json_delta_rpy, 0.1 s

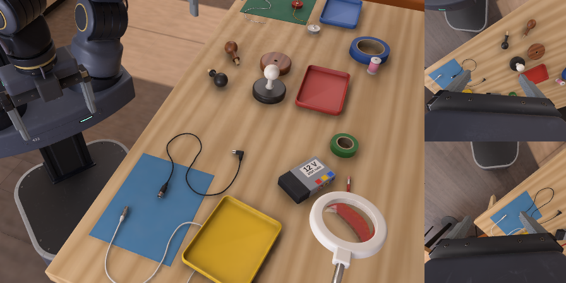R 444 -32 216, 0 0 -100, 0 100 0, 110. L 373 361 288, 0 0 -100, 0 100 0, 110. Camera 1009 -87 710, -55 38 -74, 56 83 0

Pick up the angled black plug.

{"right": {"position": {"x": 0.5, "y": -0.2, "z": 0.4}, "grip": 0.95}, "left": {"position": {"x": 0.6, "y": 0.0, "z": 0.2}, "grip": 0.95}}
